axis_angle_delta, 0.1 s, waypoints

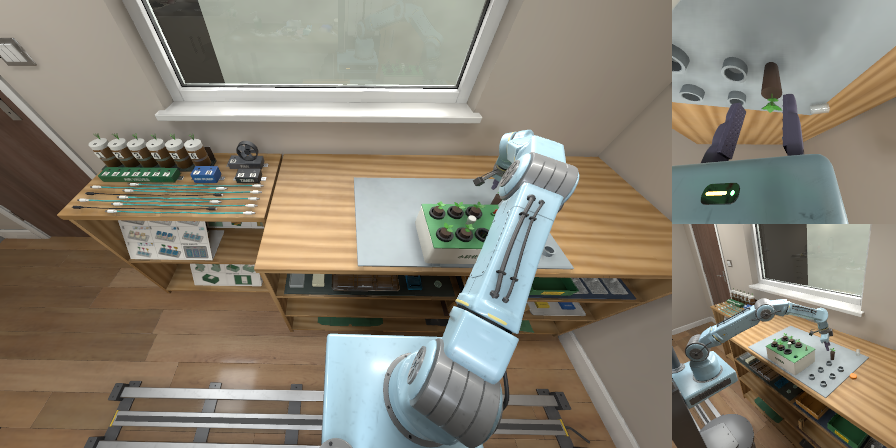R 688 -380 104, 14 -23 -96, 86 52 0, 46. Base. Camera 16 187 697, 63 2 -78, 3 -100 0

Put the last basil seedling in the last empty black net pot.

position: 0.8 -2.1 -2.4; rotation: -0.13 -0.66 -0.74 0.1
base: 0.0 0.0 0.0
